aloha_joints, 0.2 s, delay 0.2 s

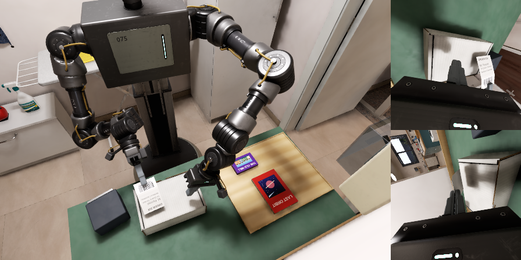R joints 18 12 -64 127 83 -59 -121, 512 -102 1014, 89 15 -42, -42 -6 -91, 0. L joints 94 20 -118 87 -34 13 -13, 581 49 982, 5 -50 -87, 7 -86 50, 0. Torso joints 836. Base. Camera 896 -3 1755, -59 15 -79, 26 96 -2
[1.637, 0.346, -2.064, 1.517, -0.590, 0.226, -0.230, 0.00, 0.322, 0.213, -1.125, 2.225, 1.441, -1.024, -2.115, 0.00, 0.836, 0.000, 0.000, 0.000]

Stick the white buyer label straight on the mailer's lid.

[1.636, 0.340, -2.064, 1.513, -0.591, 0.225, -0.228, 0.00, 0.177, -0.088, -0.941, 1.999, 1.236, -0.836, -2.152, 0.00, 0.837, 0.000, 0.000, 0.000]
